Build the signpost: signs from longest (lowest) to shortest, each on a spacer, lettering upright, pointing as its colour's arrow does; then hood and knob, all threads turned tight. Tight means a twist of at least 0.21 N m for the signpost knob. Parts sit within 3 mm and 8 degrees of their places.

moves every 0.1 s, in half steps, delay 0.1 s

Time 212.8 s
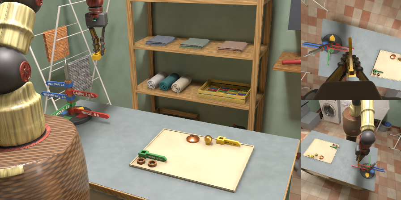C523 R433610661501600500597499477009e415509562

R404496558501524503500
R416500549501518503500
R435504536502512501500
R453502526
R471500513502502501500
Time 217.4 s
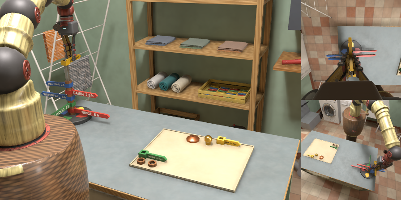C523 R397623683500600500591500458009e398534578

R501534494
R500554496
R500570496
R501572494
R501558494
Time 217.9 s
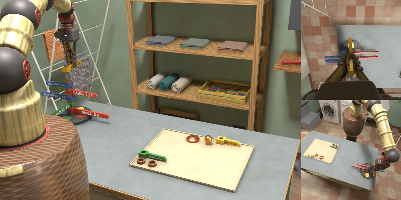C523 R397634683500600500591500458009e398539580

R501538494
R501518494
R501506494
hold
R501500494
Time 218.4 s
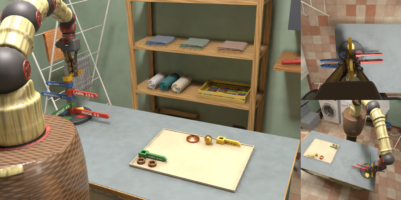C523 R397644683500600500591500458009e398543581

hold
hold
hold
R501496494500500500521
hold
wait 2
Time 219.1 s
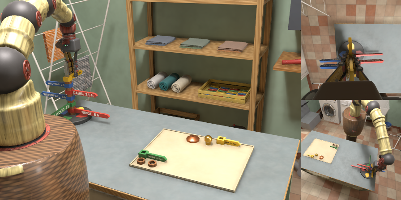C523 R397644683500600500591500458009e398543581

hold
hold
hold
hold
R502496497
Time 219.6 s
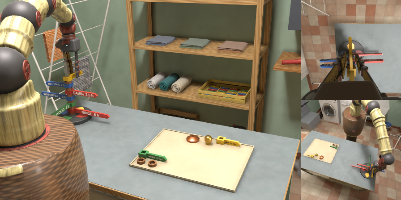C523 R397644683500600500591500458030e398544581

hold
hold
R503486495
R504474493
R516460484500498500500
R532458472500494500503
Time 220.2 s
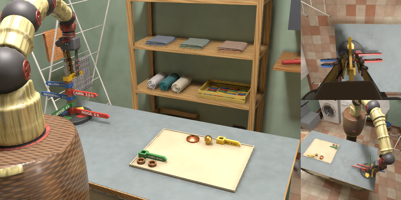C523 R397642682500600500591500458030e398542581

R557470454500490500500
R576486437500486500500
R592508421500484500500
R597522415500482500500
R597532408499480502500
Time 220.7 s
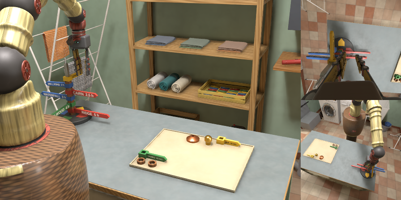C523 R415639668500600501595500468033e406527573

R594532406498480499504
R589532399498480499500
R580532394498480499500
R574532388500480500500
R571530386500480500503
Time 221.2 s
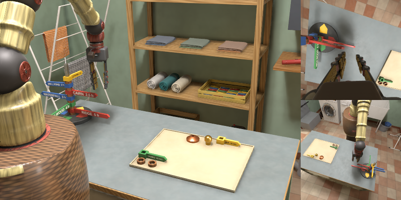C523 R437648644500600500599500486037e418516562

R565532383498480499500
R562532381498480499500
R558534381498482499500
R556532380498482499503
R554532379498480499500
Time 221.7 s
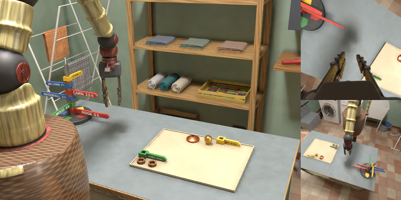C523 R453658614500600501600500503041e428509550

R553532376498480499500
R552532378498482499500
R553534380498482499503
R553534385498484499500
R550536390498486499500
